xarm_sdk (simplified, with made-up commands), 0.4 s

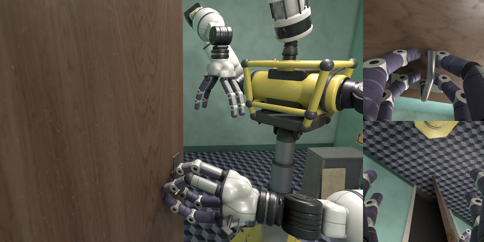R 449 -130 1133, 0 0 -100, -8 100 0, 202, tips 29 -117 235, 29 116 235, -29 116 235, -29 -116 235. L 914 151 1007, 50 -87 0, 16 9 98, 9, tips 30 16 234, 29 -19 234, -29 -19 234, -29 19 234. Camera 1255 643 1377, -58 -77 -27, -80 60 -1
right.set_servo_cartesian([448.7, -129.6, 1132.6, 179.8, 0.0, -175.2])
right.set_gripper_position(850)
right.move_thumb(29.5, -116.6, 234.7)
right.move_index(29.5, 116.4, 234.7)
right.move_middle(-29.5, 116.4, 234.7)
right.move_ring(-29.5, -116.4, 234.7)
left.set_servo_cartesian([913.8, 150.6, 1007.3, 90.3, 10.5, 29.8])
left.set_gripper_position(40)
left.move_thumb(30.3, 16.2, 234.2)
left.move_index(29.5, -18.8, 234.3)
left.move_middle(-29.5, -19.3, 234.3)
left.move_ring(-29.5, 19.4, 234.2)

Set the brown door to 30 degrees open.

right.set_servo_cartesian([448.8, -129.5, 1132.5, 180.0, 0.0, -175.2])
left.set_servo_cartesian([902.1, 176.6, 1009.8, 90.0, 7.6, 27.1])
left.set_gripper_position(38)
left.move_thumb(29.2, 15.7, 233.1)
left.move_index(29.5, -19.1, 234.4)
left.move_middle(-29.5, -19.5, 234.3)
left.move_ring(-29.5, 19.7, 234.3)
